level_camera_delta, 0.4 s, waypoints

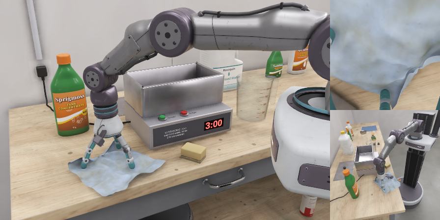R -143 448 707, 6 100 -2, -82 6 57, 119, tips 0 -66 124, 67 39 120, -59 34 123. Camera 461, 0 40 92, 100 1 0

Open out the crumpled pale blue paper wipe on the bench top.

R501477501501500503500t500497500i493496504m498501499
